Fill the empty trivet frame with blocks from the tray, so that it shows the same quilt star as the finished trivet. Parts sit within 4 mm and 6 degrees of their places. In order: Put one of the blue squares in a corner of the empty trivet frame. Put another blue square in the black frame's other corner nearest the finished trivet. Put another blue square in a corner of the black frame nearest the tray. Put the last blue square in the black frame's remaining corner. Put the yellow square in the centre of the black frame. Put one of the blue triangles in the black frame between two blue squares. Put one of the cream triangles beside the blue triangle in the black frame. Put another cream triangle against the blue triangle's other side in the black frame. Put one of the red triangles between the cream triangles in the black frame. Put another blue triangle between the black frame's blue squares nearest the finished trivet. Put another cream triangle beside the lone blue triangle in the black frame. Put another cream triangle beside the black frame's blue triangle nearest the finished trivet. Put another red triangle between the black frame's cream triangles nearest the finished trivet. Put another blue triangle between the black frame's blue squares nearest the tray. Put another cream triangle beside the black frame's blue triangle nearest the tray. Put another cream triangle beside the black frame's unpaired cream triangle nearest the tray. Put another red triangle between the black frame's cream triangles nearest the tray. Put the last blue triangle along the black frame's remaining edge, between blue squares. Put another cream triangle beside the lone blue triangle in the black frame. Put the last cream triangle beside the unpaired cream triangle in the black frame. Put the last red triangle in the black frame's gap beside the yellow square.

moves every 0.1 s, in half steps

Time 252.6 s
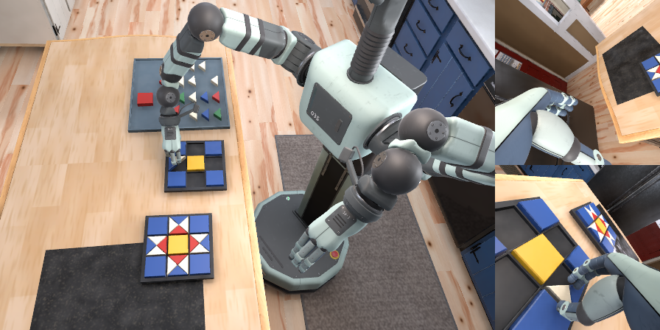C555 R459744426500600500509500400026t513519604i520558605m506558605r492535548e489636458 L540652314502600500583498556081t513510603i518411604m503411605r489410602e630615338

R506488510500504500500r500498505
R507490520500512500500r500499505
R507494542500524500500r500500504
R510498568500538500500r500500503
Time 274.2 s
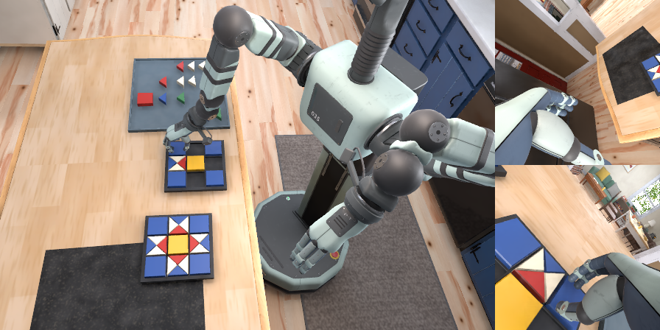C555 R459742434500600500400500491029t513518605i520560606m505560606r491534555e506625438 L540652314502600500583498556081t513510603i518411604m503411605r489410602e630614338

R466500615
R464500621
R464502623
R464502623500498502500
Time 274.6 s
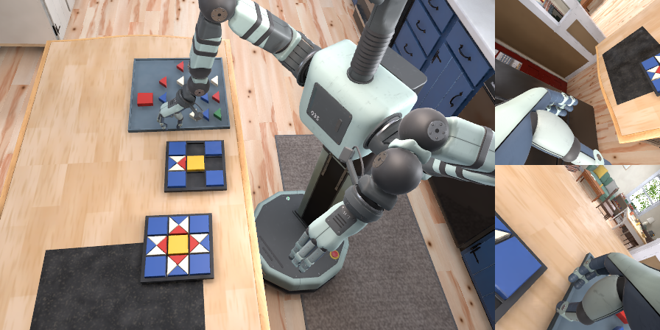C555 R451742458500600499400500492029t513518605i520560606m505560606r491534555e496624460 L540652314502600500583498556081t513510603i518411604m503411605r489410602e630615338

R466500623
R466500623
R466498619
R470500609
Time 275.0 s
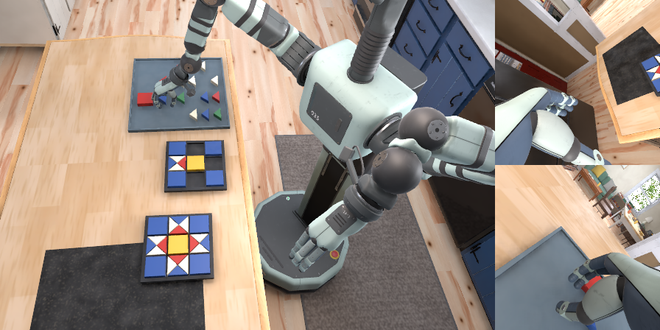C555 R443742483500600499400500491029t513518605i520560606m505560606r491534555e493627481 L540652314502600500583498556081t513510603i518411604m503411605r489410602e630614338

R475502593
R484504567
R491504542
R499504522
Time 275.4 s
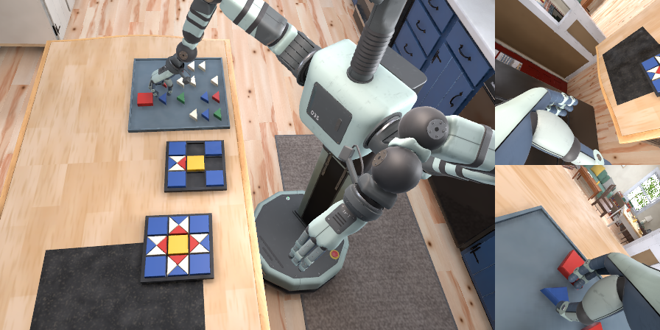C555 R439743496500600499400500491029t513518605i520560606m505560606r491534555e492631490 L540652314502600500583499556081t513510603i518411604m503411605r489410602e630614338

hold
hold
R504500502
hold
hold
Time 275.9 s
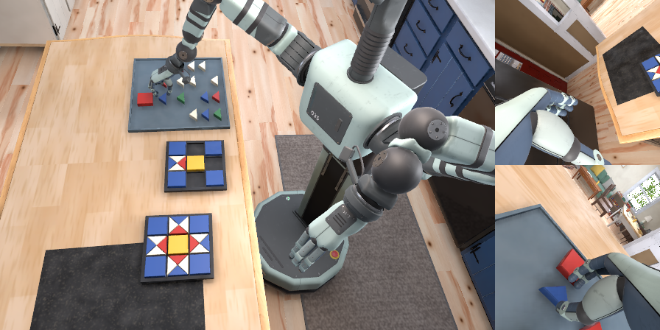C555 R439743496500600500400500491029t513518605i520560606m505560606r491534555e492631490 L540652314502600500583499556081t513510603i518411604m503411605r489410602e630614338

R504508502502498500500
R504514502
R504518502
R504516502500498500500
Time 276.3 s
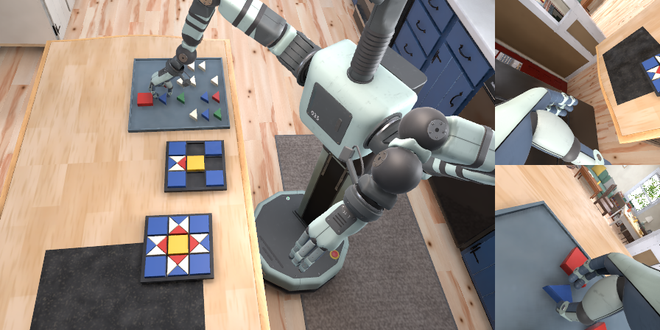C555 R439746496500600500400500490029t513518605i520560606m505560606r491534555e491633490 L540652314502600500583499556081t513510603i518411604m503411605r489410602e630614338

R504516504
R504514504
hold
hold
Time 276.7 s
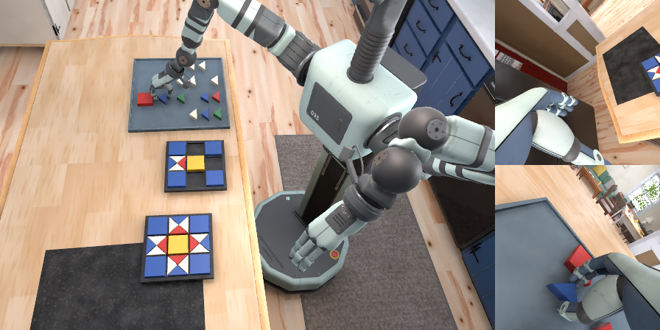C555 R439748496500600500401500490029t513518605i520560606m505560606r491534555e490636491 L540652314502600500583499556081t513510603i518411604m503411605r489410602e630614338

hold
hold
hold
R506498502
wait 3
Rt500504500i500495500m500496500
Rt500506500i500493500m500494500
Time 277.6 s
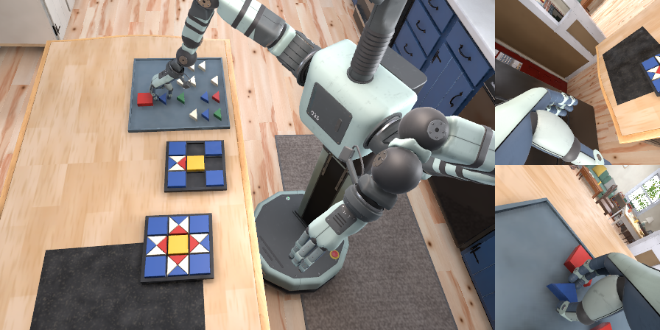C555 R439748496500600500401500490027t513519605i520559606m505559606r491534555e490635491 L540652314502600500583499556081t513510603i518411604m503411605r489410602e630614338

Ri500493500m500494500
Rt500505500i500493500m500494500
Rt500503499i500497499m500498499
Rt500508498i499496498m500497498r500500499
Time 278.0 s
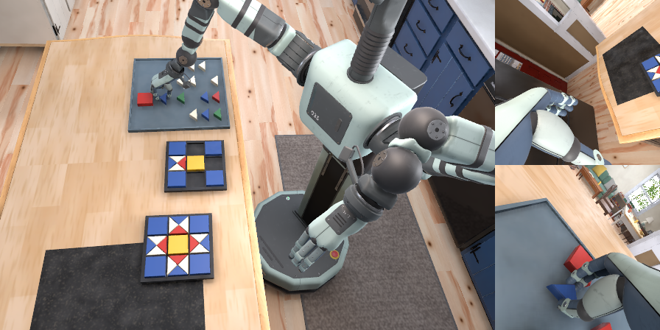C555 R439748496500600500401500490019t513522605i520553606m505554606r491534555e490635491 L540652314502600500583499556081t513510603i518411604m503411605r489410602e630614338

Rt501510497i499496498m500497498r500500497
hold
R504496504t501510498i499494499m500495499
R506490504r500500498
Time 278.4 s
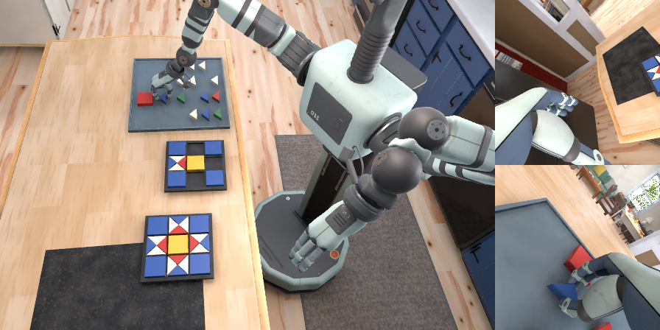C555 R439748496500600500401500490018t513523604i520553606m505554605r491534553e490635491 L540652314502600500583499556081t513510603i518411604m503411605r489410602e630614338

R506480502r500500498
R504472502
R508468496500504500500r500500498
R513470484500508500500
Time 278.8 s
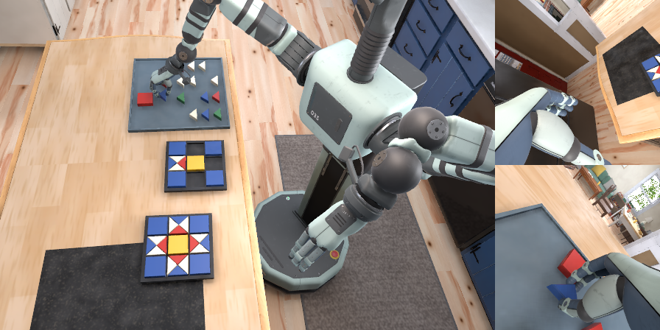C555 R439743495500600500400500491018t513523605i520553606m506554606r491534550e492631489 L540652314502600500583499556081t513510603i518411604m503411605r489410602e630614338

R521478463502518500500r500501498
R528488439500530500500
R537496417500542500500
R545500402500548500500r500501498
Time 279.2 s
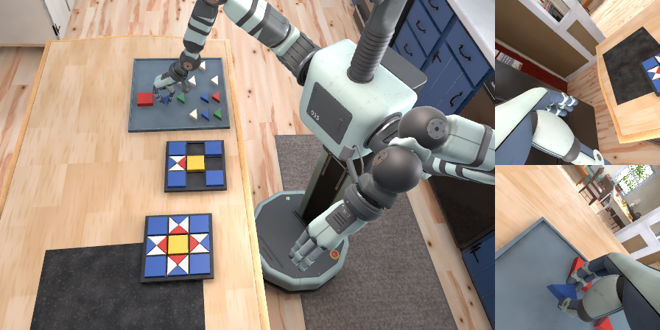C555 R444740483500600500401500512018t513523605i520553606m506554606r491535549e494624476 L540652314502600500583499556081t513510603i518411604m503411605r489410602e630614338

R550502392500554500500
R550502390500558500500
R548502390502558500500
R548502390500558500500
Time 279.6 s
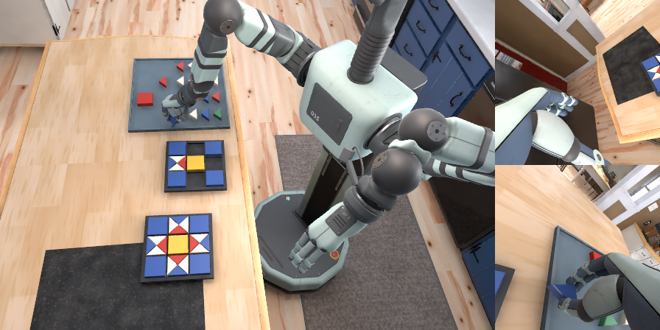C555 R454740459500600501413500549018t513523605i520553606m506554606r491536547e501625445 L540652314502600500583498556081t513510603i518411604m503411605r489410602e630614338

R548502390500558500500
R546502390500558500500
R548502388498558500500
R548502388498556500500
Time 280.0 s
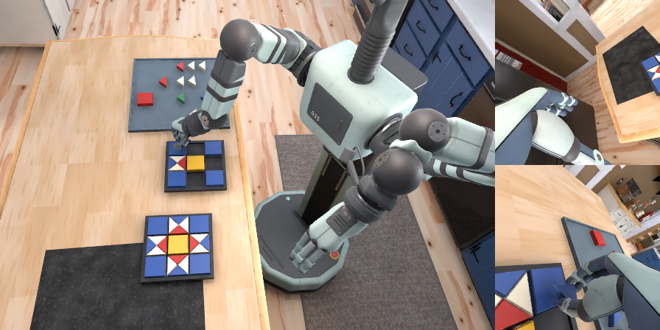C555 R463740435500600501440499580018t513523605i520553606m506554606r491536547e510628429 L540652314502600500583498556081t513510603i518411604m503411605r489410602e630614338

R548502390500556500500e502568446
R546502396500556500500
R545504408500554498500
R539506425500544498500
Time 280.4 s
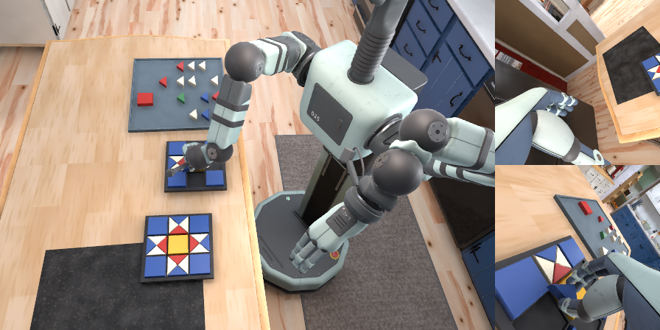C555 R472740412500600501476499597018t513523605i520553606m506554606r491536547e513637420 L540652314502600500583498556081t513510603i518411604m503411605r489410602e630614338

R532508449500532500500
R521510473500520500500
R512508494500510500500
R504506506500504500500
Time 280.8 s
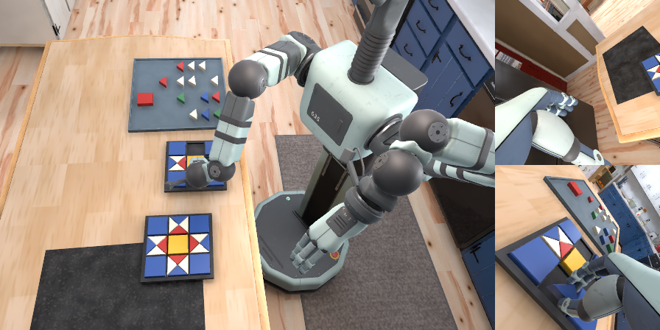C555 R476741402500600501492499600018t513523605i520553606m506554606r491536547e515643415 L540653314502600500583498556081t513510603i518411604m503411605r489410602e630614338

R502506512t502510497
hold
hold
hold
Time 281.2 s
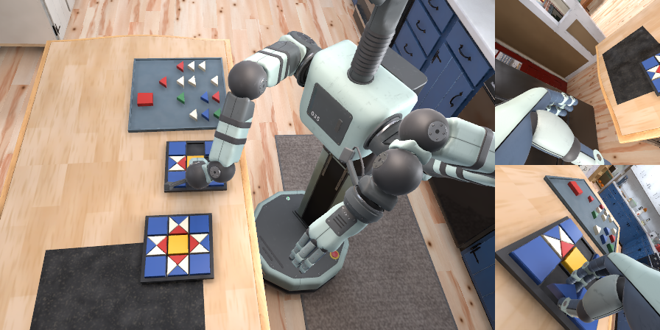C555 R476741402500600501492499600018t513523604i520553606m506554606r491536547e515644415 L540652314502600500583498556081t513510603i518411604m503411605r489410602e630614338

R503506518500498500500
R501512522500494500500
R501518520500494500500
R502520514
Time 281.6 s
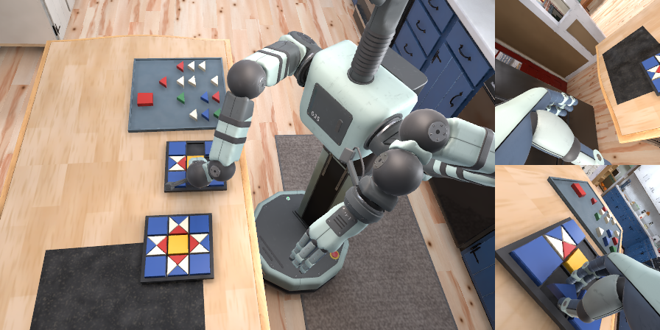C555 R476743404500600501488499599018t513523604i520553606m506554606r491536547e514644416 L540652314502600500583498556081t513510603i518411604m503411605r489410602e630614338

R504520512
R504516510
R504512508
R504508506
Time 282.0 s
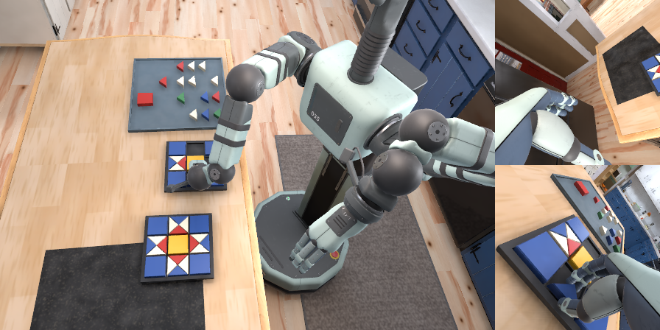C555 R476746403500600501487499599018t513523604i520553606m506554606r491536547e514646415 L540652314502600500583498556081t513510603i518411604m503411605r489410602e630614338

R504506508
hold
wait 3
R502502512
R500504514
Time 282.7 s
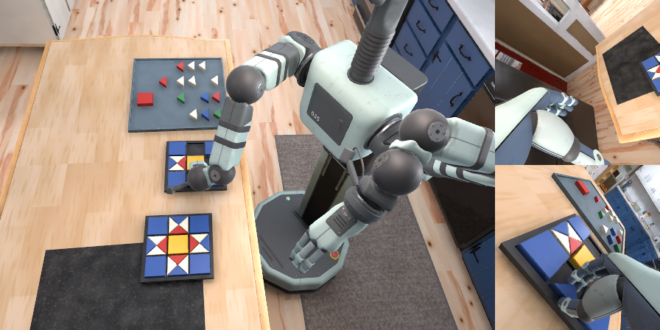C555 R476747403500600501487499599018t513523604i520553606m506554606r491536547e514647415 L540652314502600500583498556081t513510603i518411604m503411605r489410602e630614338

hold
hold
R502504512
hold
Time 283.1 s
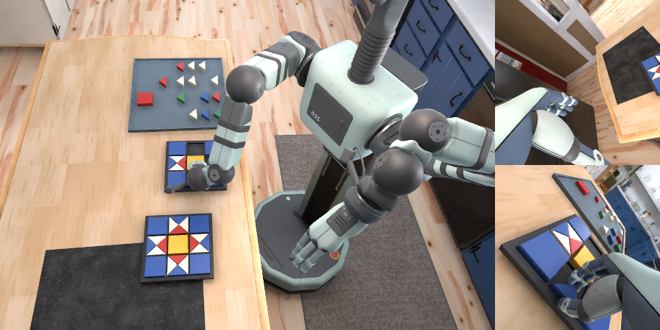C555 R476747403500600501487499599018t513523604i520553606m506554606r491536547e514647415 L540652314502600500583498556081t513510603i518411604m503411605r489410602e630614338

Rt500508498i499495498m500496498
Rt500503499i500498499m500499499
Rt500499500i500501500m500501500
hold
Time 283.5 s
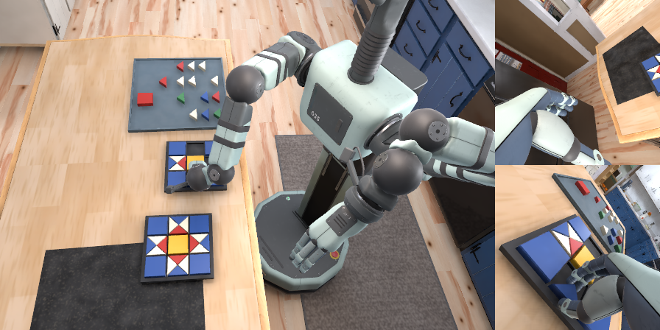C555 R476747403500600501487499599020t513522604i520554606m506555606r491536547e514647415 L540652314502600500583498556081t513510603i518411604m503411605r489410602e630614338

Rt501499500i500501500m500501500
Rt501498500i500501500m500501500
Rt500496500i499503500m500503500
Rt500494500i499504500m500504500
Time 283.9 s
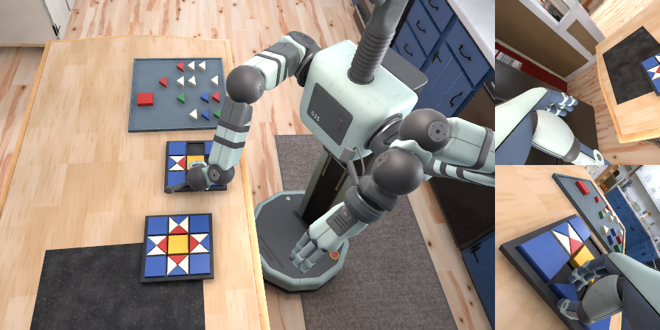C555 R476747403500600501487499599023t513521604i520557606m506557606r491536547e514647415 L540652314502600500583498556081t513510603i518411604m503411605r489410602e630614338

Rt500494501
Rt500494501
hold
R502498512t500499500r500500501
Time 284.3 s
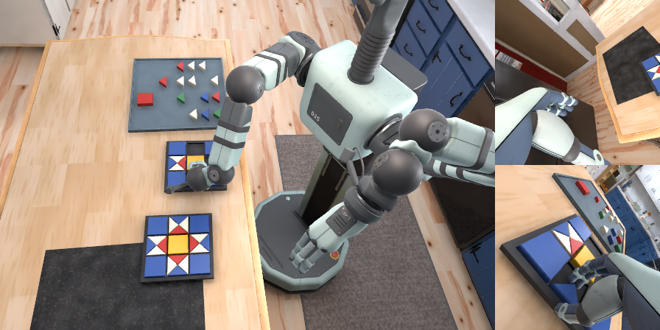C555 R476747403500600501487499599032t513515605i519559606m506560606r491536547e514647415 L540652314502600500583498556081t513510603i518411604m503411605r489410602e630614338

R502492512t501501500
R504484514t500502500i500501500r500499502
R505482516t500503500r500499504
R503484524t500504499i501500499r500498505
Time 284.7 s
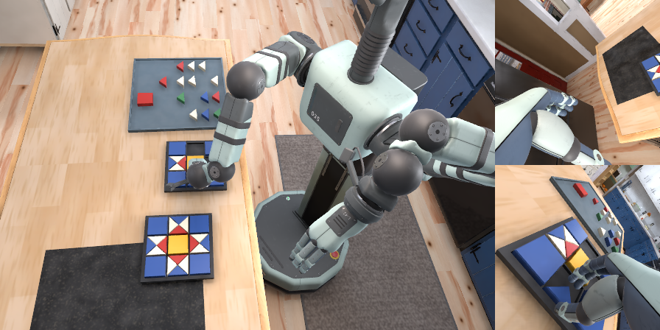C555 R476743404500600501487499599030t513517605i519560606m506560606r491535550e514644416 L540652314502600500583498556081t513510603i518411604m503411605r489410602e630614338

R501488538m500500499r500499505
R496494566t500502500r500499504
R493498594500502500500
R492502616
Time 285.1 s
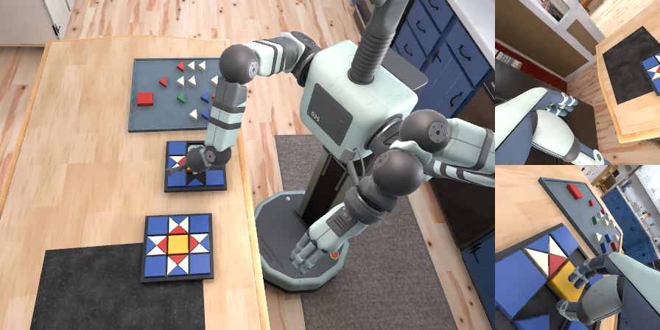C555 R474742417500600500487500599027t513519605i520559605m506559605r491533555e509638422 L540652313502600501583498556081t513510603i518411604m503411605r489410602e630614338

R491502630500500500500
R489502636500496500500
R491502634500492500500
R491500636500482500500
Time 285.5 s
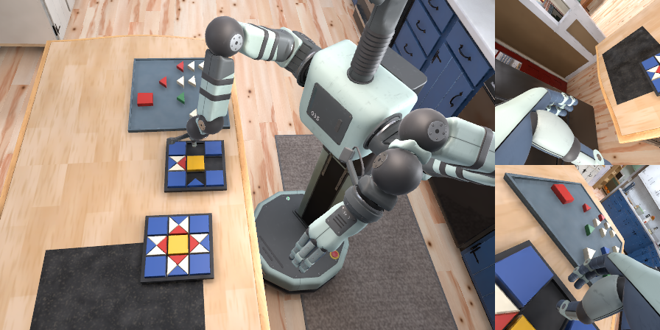C555 R471742445500600500483500599027t513520605i520559605m506559605r491533555e501631437 L540652314502600500583498556081t513510603i518411604m503411605r489410602e630615338

R491500634500470500500
R489502632500456502500
R489502632500446502500
R489500636500440502500
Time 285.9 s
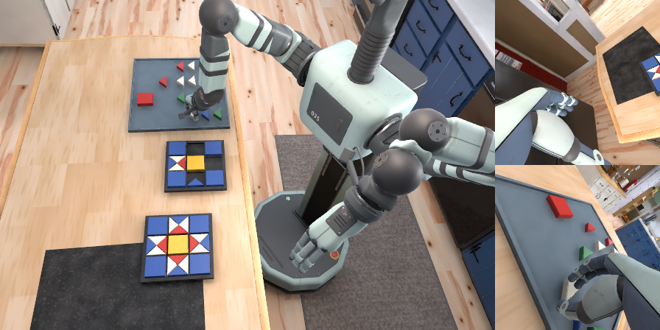C555 R469742469500600500456501590027t513520605i520559605m506559605r491533555e497627451 L540652314502600500583498556081t513510603i518411604m503411605r489410602e630615338

R487500637500440502500
R489500628500442502500e482500611
R490502622502446502500e496498600
R490500618502448502500e505500584
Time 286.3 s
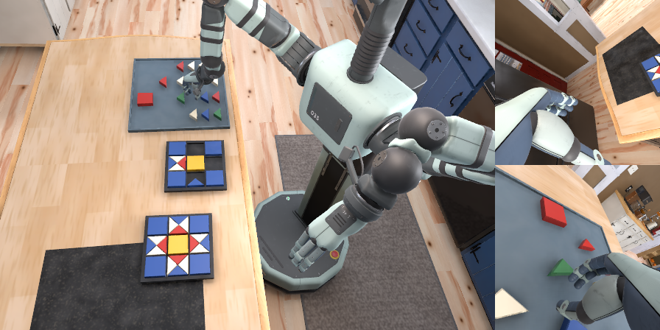C555 R467743498501600499421501561027t513520605i520559605m506560605r491533555e494625477 L540652314502600500583498556081t513510603i518411604m503411605r489410602e630615338

R492496616502450500500e507506576
R492494614502450500500e511514582
R492496622500444502500e513528592
R491498628500440502500e511542588
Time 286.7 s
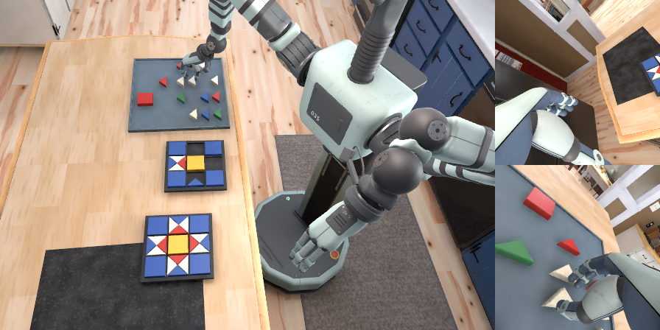C555 R464742522501600500404501528027t513520605i520559605m506560605r491533555e499627500 L540652314502600500583499556081t513510603i518411604m503411605r489410602e630615338

R492500622500444502500
R494504602500452502500
R497504572500466500500
R500504546502478500500
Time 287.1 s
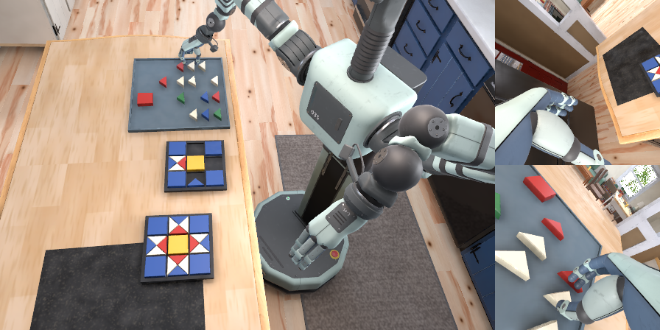C555 R462743540501600499400501499027t513520605i520559605m506560605r491533555e502637516 L540652315501600500583499556081t513510603i518411604m503411605r489410602e630614338

R503502522
R504502508500496502500
hold
hold
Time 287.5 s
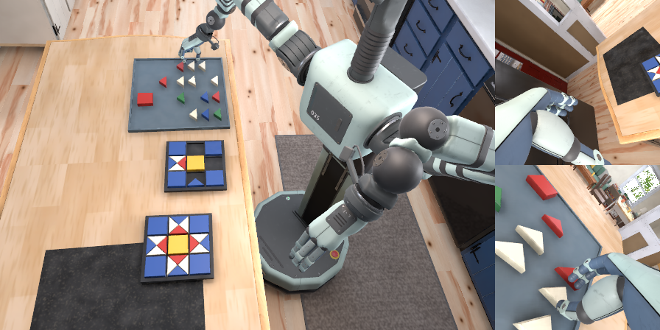C555 R462743542501600500400501494027t513520605i520559605m506560605r491533555e502640518 L540652314501600500583499556081t513510603i518411604m503411605r489410602e630614338

hold
R506508502
R506514502500502502500
R506518502
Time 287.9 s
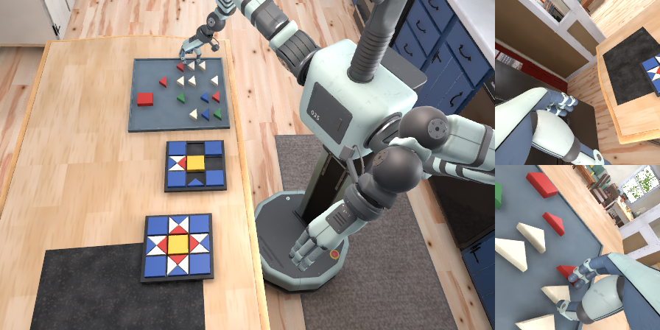C555 R462745542500600500400500494027t513520605i520559605m506560605r491533555e502641518 L540652314501600500583499556081t513510603i518411604m503411605r489410602e630614338

R506516502
R506516502
R504514502
R504508502
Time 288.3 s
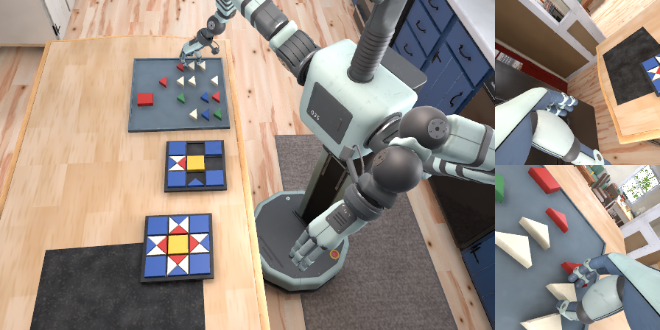C555 R462748543500600500400500495027t513520605i520559605m506559605r491533555e502643520 L540652314501600500583499556081t513510603i518411604m503411605r489410602e630614338

hold
hold
Rt499504500i500497500m500497500
Rt499505500i500496500m500496500
Rt500505500i500496500m500496500
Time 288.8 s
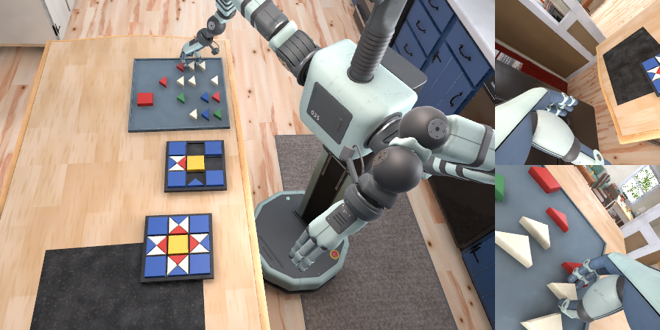C555 R462748543500600500400500495021t512523605i520557605m506557605r491533555e502643520 L540652314501600500583499556081t513510603i518411604m503411605r489410602e630614338

Rt500505500i500495500m500496500
Rt500501499i499500500m499500500
Rt500505498i499498499m500499499
Rt501509497i499497499m500497499r500500498
hold
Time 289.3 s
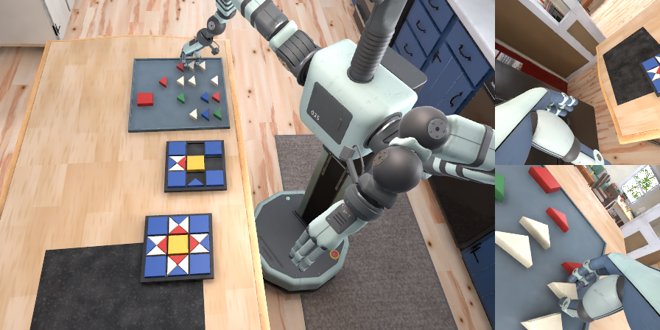C555 R462748543500600500400500495019t512525604i520556605m505556605r491533555e502643520 L540652314501600500583499556081t513510603i518411604m503411605r489410602e630614338

R504498502i499496499r500500497
R504490502
R504480502r500500498
R504474500r500500498
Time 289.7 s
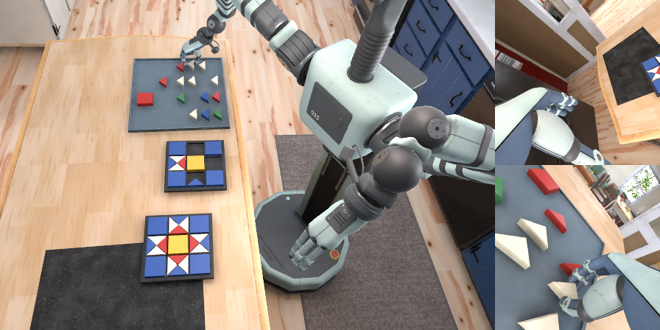C555 R462746543500600500400500495018t513525604i520556605m505556605r491533552e502642519 L540652314501600500583499556081t513510603i518411604m503411605r489410602e630614338

R506470494500494500500
R507472484500486500500t500507499r500501498
R507480464500474500500
R508490442500460500500
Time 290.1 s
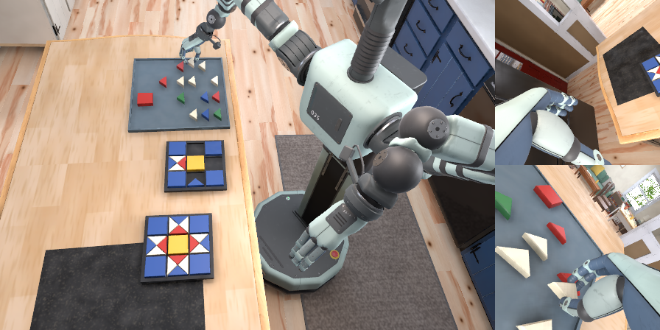C555 R462741538500600500401500485018t512525604i520556605m505556605r491534549e502638516 L540652314501600500583499556081t513510603i518411604m503411605r489410602e630614338

R509496420500446500500m500496498r500501498
R511500404500436500500
R512500396502428500500
R514500393500426500500e474492453
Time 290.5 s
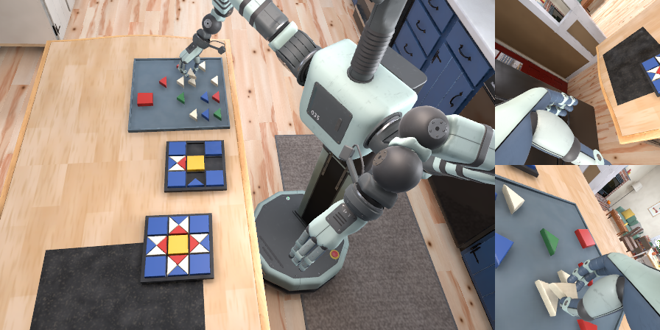C555 R464740519500600501418500443018t512525605i520556605m505555605r491535547e499636511 L540652314501600500583499556081t513510603i518411604m503411605r489410602e630614338

R512500394500426500500e472494449
R512500392500426500500
R514502393500428500500
R514502391500426500500
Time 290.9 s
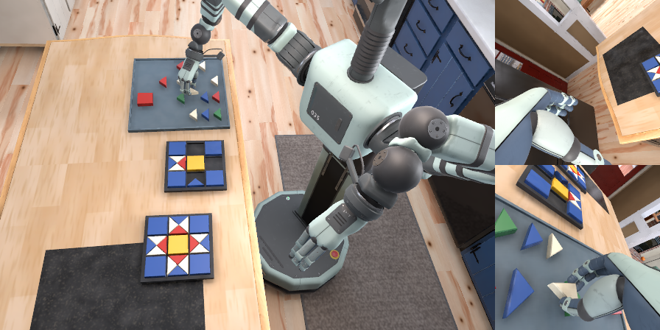C555 R465740499500600500452500412018t512525605i520556605m505555605r491535547e494635501 L540652314501600500583499556081t513510603i518411604m503411605r489410602e630614338

R512500394500426500500
R512500392500426500500
R514500393500426500500
R514500395500426500500
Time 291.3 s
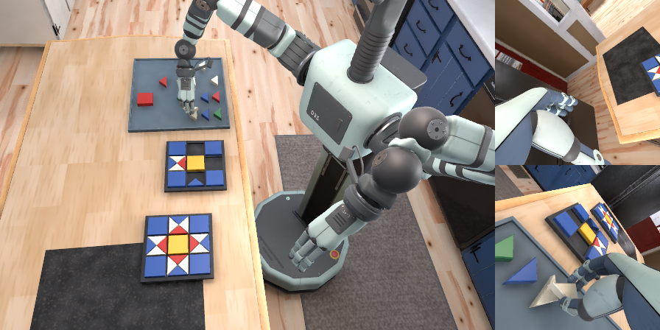C555 R467740473499600500512500401018t512525605i520556605m505555605r491535547e489634484 L540652314502600500583499556081t513510603i518411604m503411605r489410602e630614338

R514500395500426500500
R514500393500426500500
R514502393500428500500
R516502393500426500500
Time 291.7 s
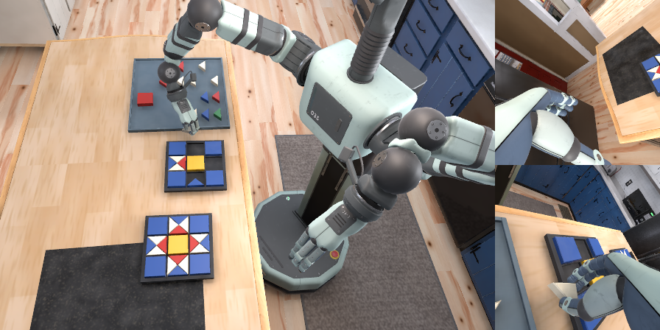C555 R468740450500600500561500421018t512525605i520556605m505555605r491535547e488636464 L540652314502600500583498556081t513510603i518411604m503411605r489410602e630614338

R518502393500426498500
R518500395500426498500
R518502395498426500500
R520502397498428500500
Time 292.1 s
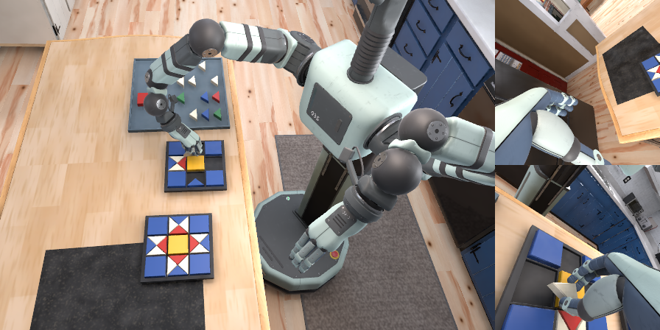C555 R470740427500600500593500464018t512525605i520556605m505555605r491535547e490642446 L540652314502600500583498556081t513510603i518411604m503411605r489410602e630614338

R523504407500432498500
R521506425500444500500
R518508449498458500500
R519512471498472500500
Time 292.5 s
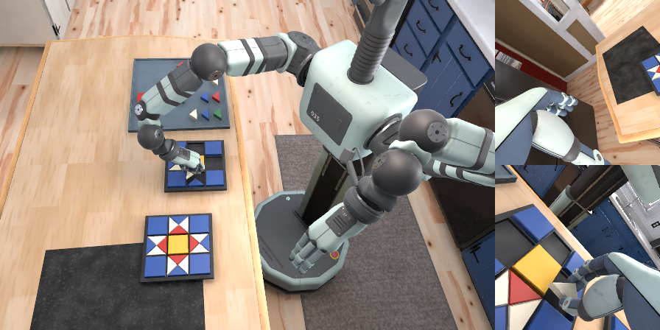C555 R471741409500600500600500503018t512525605i520556605m505555605r491535547e491651437 L540653313502600500583498556081t513510603i518411604m503411605r489410602e630614338

R520512491500484500500
R520510501
R520508505
hold
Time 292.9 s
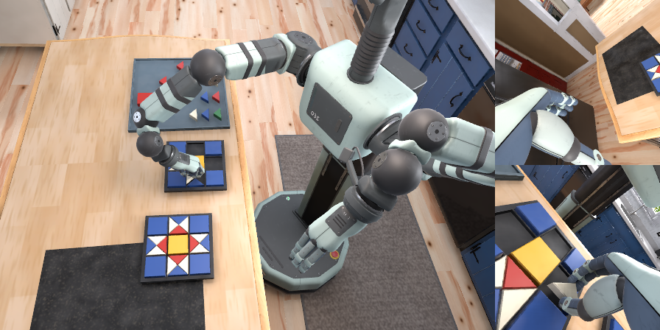C555 R471741407500600500600500509018t512525605i520556605m505555605r491535547e491654436 L540653314502600500583498556081t513510603i518411604m503411605r489410602e630615338

hold
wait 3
R522506507
R524506507
hold
